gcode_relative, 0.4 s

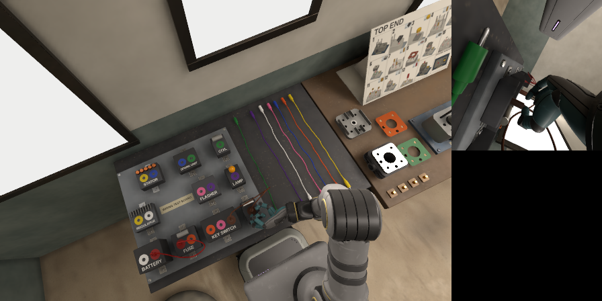R 356 52 67, 80 49 -34, -48 87 12, 8, tips 10 25 89, 15 54 92, 5 37 54. Base. Camera 282 130 901, 35 -11 -93, -45 -89 -6

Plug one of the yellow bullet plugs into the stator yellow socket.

G91 G1 X-5.9 Y-22.2 Z40.1 A-8.5 B15.9 C7.8 S10.1
M100 (thumb) 1.1 0.5 0.3
M100 (middle) 0.0 -0.2 4.2
